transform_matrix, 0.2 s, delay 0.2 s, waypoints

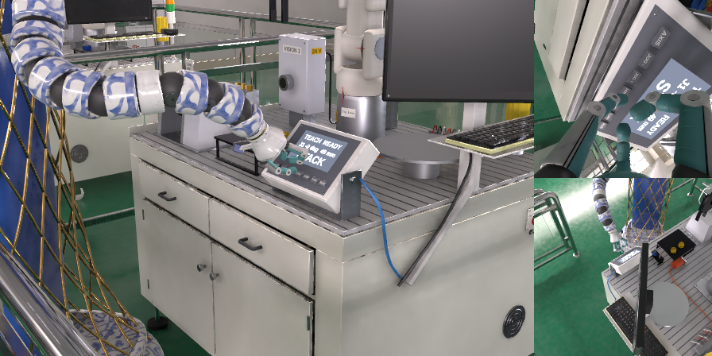R 718 -139 295, 47 51 -72, 51 51 69, 9, tips 0 0 146, 17 9 109, -16 10 108. Camera 916 -1732 804, -15 94 -32, 99 16 -1
matrix: -0.718 0.512 0.471 0.718 0.696 0.509 0.506 -0.139 0.019 0.691 -0.722 0.295; gripper: 0.009; thumb: 0.000 0.000 0.146; index: 0.017 0.009 0.109; middle: -0.016 0.010 0.108

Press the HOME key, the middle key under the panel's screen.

matrix: -0.718 0.511 0.472 0.724 0.696 0.510 0.505 -0.132 0.017 0.691 -0.722 0.288; gripper: 0.010; thumb: 0.000 0.000 0.147; index: 0.017 0.009 0.108; middle: -0.016 0.010 0.109
